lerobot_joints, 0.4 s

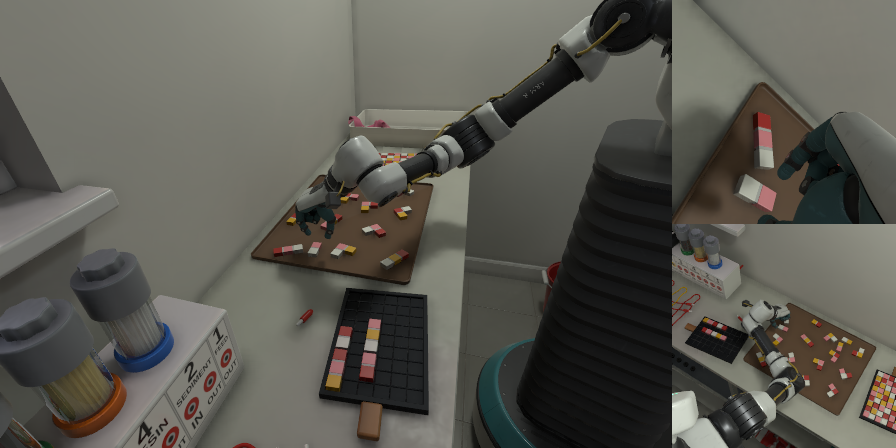R joints 13 43 81 4 -85 62, 410 -622 73, -13 -7 -99, 32 -95 3, 20, tips 15 22 124, 15 71 126, 7 43 75, -10 40 66, -21 39 60. Torso joints 364. Base. Camera 905 -140 526, -64 -55 -53, -62 79 -7
{"j1.pos": 13.4, "j2.pos": 43.2, "j3.pos": 80.7, "j4.pos": 4.1, "j5.pos": -84.8, "j6.pos": 62.3, "grip.pos": 21, "thumb_x.pos": 15.0, "thumb_y.pos": 22.1, "thumb_z.pos": 124.4, "index_x.pos": 14.9, "index_y.pos": 70.9, "index_z.pos": 125.9, "middle_x.pos": 6.6, "middle_y.pos": 43.1, "middle_z.pos": 74.5, "ring_x.pos": -9.6, "ring_y.pos": 39.9, "ring_z.pos": 66.0, "little_x.pos": -21.0, "little_y.pos": 38.7, "little_z.pos": 59.8, "t1.pos": 364.3, "forward.pos": 0.0, "left.pos": 0.0, "turn_left.pos": 0.0}

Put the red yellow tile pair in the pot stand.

{"j1.pos": 1.9, "j2.pos": 57.6, "j3.pos": 74.8, "j4.pos": 20.5, "j5.pos": -69.4, "j6.pos": 69.5, "grip.pos": 21, "thumb_x.pos": 15.1, "thumb_y.pos": 22.0, "thumb_z.pos": 124.4, "index_x.pos": 14.8, "index_y.pos": 70.9, "index_z.pos": 125.8, "middle_x.pos": 6.6, "middle_y.pos": 43.2, "middle_z.pos": 74.6, "ring_x.pos": -9.7, "ring_y.pos": 39.9, "ring_z.pos": 65.8, "little_x.pos": -20.7, "little_y.pos": 38.6, "little_z.pos": 59.8, "t1.pos": 364.3, "forward.pos": -0.1, "left.pos": 0.0, "turn_left.pos": 0.0}
